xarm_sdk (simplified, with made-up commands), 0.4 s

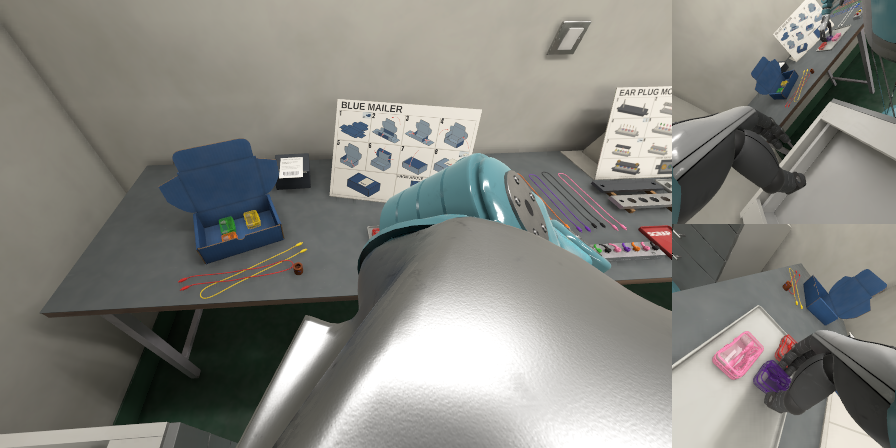R 99 -629 825, 4 -9 -99, 91 41 0, 36, tips 15 20 124, 21 71 125, 4 72 125. L 467 229 1097, -2 0 -100, -24 97 1, 52, tips 15 -13 125, 21 -80 125, 4 -80 125. Base. Head -67 47. Camera 88 -74 1397, 27 -63 -73, -92 -39 0
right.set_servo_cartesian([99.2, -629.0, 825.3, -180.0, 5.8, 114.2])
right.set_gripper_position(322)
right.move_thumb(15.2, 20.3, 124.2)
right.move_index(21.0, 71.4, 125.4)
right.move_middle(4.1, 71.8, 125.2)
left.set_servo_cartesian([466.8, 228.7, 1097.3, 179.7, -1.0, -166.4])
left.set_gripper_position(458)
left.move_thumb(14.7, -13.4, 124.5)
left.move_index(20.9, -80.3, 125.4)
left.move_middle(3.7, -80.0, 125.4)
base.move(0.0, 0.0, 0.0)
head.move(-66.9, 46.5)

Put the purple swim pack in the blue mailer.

right.set_servo_cartesian([110.1, -626.5, 850.5, -180.0, 5.8, 115.2])
right.set_gripper_position(189)
right.move_thumb(16.3, 37.0, 121.2)
right.move_index(20.9, 60.4, 123.3)
right.move_middle(3.9, 66.7, 124.1)
left.set_gripper_position(461)
left.move_thumb(14.6, -13.7, 124.7)
left.move_index(20.9, -79.6, 124.9)
left.move_middle(3.7, -80.2, 125.4)
